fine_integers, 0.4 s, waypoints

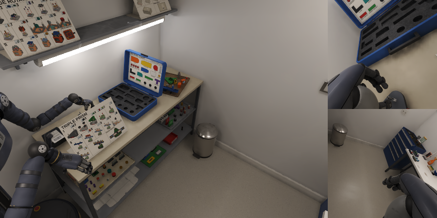R 477 -177 324, 0 0 -100, 100 0 0, 96, tips 15 -12 123, 21 106 124, 4 106 125, -13 107 122, -28 104 102. L 470 568 82, 0 0 -100, -63 -78 0, 22, tips 15 -29 124, 23 -65 125, 6 -65 125, -10 -40 66, -22 -39 60. Base. Camera 721 -832 1192, 20 74 -64, 97 -24 2
47709,-17659,32424,-22210,-22212,0,9600,1494,-1203,12307,2111,10563,12424,395,10632,12533,-1254,10667,12163,-2815,10435,10224,47002,56765,8208,29637,-10408,-34,2162,1520,-2876,12446,2333,-6545,12498,596,-6531,12529,-980,-4008,6617,-2174,-3878,5988,0,0,0

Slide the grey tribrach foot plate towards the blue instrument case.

47723,-17634,32426,-22210,-22215,1,9600,1492,-1200,12307,2113,10562,12425,393,10631,12533,-1256,10665,12164,-2816,10434,10224,46546,57081,4494,29683,-10279,-36,1492,1524,-3377,12391,2333,-6301,12500,595,-6203,12473,-955,-4012,6557,-2137,-3879,6012,1,0,-4
